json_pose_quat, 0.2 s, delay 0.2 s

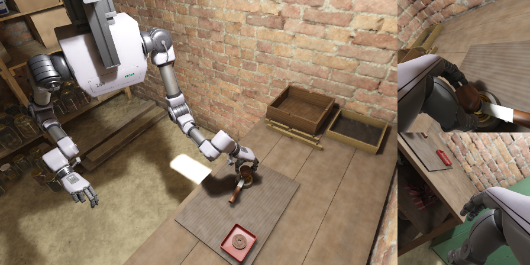R 289 -292 138, 35 -8 -93, 82 51 26, 66, tips 15 6 125, 24 87 125, 5 87 126, -11 40 66, -27 38 59. L 488 374 100, 0 -1 -100, -33 -94 1, 55, tips 15 -11 124, 24 -82 125, 5 -82 125, -11 -40 66, -27 -37 59. Base. Camera 1032 -110 982, -67 33 -66, 49 87 -8
{"right": {"position": [0.289, -0.292, 0.138], "rotation": [0.176, 0.491, 0.851, 0.053], "gripper": 0.066, "thumb": [0.015, 0.006, 0.125], "index": [0.024, 0.087, 0.125], "middle": [0.005, 0.087, 0.126], "ring": [-0.011, 0.040, 0.066], "little": [-0.027, 0.038, 0.059]}, "left": {"position": [0.488, 0.374, 0.100], "rotation": [0.007, 0.986, -0.168, 0.003], "gripper": 0.055, "thumb": [0.015, -0.011, 0.124], "index": [0.024, -0.082, 0.125], "middle": [0.005, -0.082, 0.125], "ring": [-0.011, -0.040, 0.066], "little": [-0.027, -0.037, 0.059]}, "base": [0.000, 0.000, 0.000]}

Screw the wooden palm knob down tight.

{"right": {"rotation": [0.175, 0.491, 0.852, 0.053], "thumb": [0.015, 0.006, 0.124], "index": [0.025, 0.087, 0.125], "ring": [-0.012, 0.041, 0.065], "little": [-0.027, 0.038, 0.060]}, "left": {"position": [0.489, 0.374, 0.101], "rotation": [0.003, 0.967, 0.254, 0.000], "gripper": 0.050, "thumb": [0.015, -0.015, 0.124], "index": [0.024, -0.078, 0.125], "middle": [0.005, -0.078, 0.125]}}
